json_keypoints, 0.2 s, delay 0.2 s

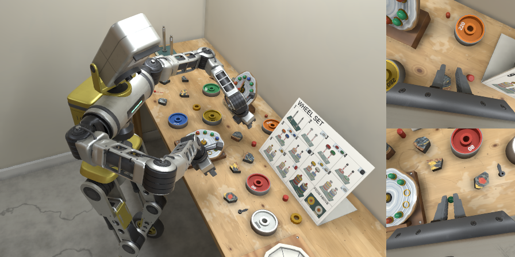R 395 55 77, 34 32 -88, 69 -72 0, 14. L 445 391 78, 19 43 -88, 85 -52 -7, 25. Base. Camera 638 -797 1088, -27 70 -66, 93 38 2
{"right": {"points": [354.9, 16.8, 183.3, 383.7, 67.6, 77.1, 407.2, 43.1, 77.2]}, "left": {"points": [422.2, 338.5, 183.3, 464.5, 378.7, 76.1, 426.2, 402.3, 79.3]}, "base": [0.0, 0.0, 0.000]}

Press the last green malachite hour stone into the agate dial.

{"right": {"points": [301.1, 82.6, 191.9, 321.6, 136.1, 86.1, 338.7, 125.8, 86.0]}, "left": {"points": [466.1, 397.5, 169.4, 498.2, 455.6, 66.9, 454.6, 466.5, 69.3]}, "base": [0.0, 0.1, 0.000]}
